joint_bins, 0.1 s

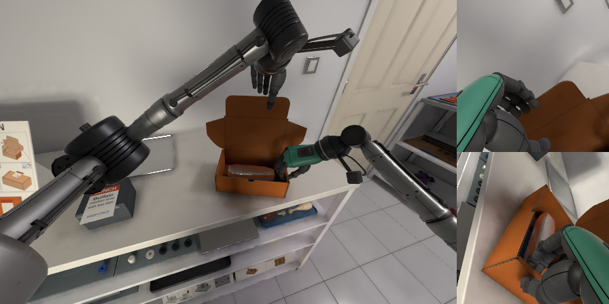R joints 48 37 -36 91 84 -76 -64, 533 -115 973, 25 11 -96, -3 99 11, 6, tips 15 36 124, 21 57 126, 4 57 125, -13 57 122, -28 53 109. L joints 86 11 -57 93 28 -98 57, 572 -29 1218, 33 0 -94, -94 0 -33, 44, tips 15 -17 125, 21 -76 125, 4 -76 125, -12 -77 122, -27 -79 109. Torso joints 300. Base. Head 9 33. Camera 119 13 1370, 79 12 -60, 15 -99 -1

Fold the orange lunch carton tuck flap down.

128 128 128 128 128 128 128 0 129 134 125 128 125 127 128 126 127 128 128 128 128 128 128 128 128 128 128 128 128 128 115 128 128 128 128 128 128 128 128 128 128 128 128 128 128 128 128 128 128 128 128 128
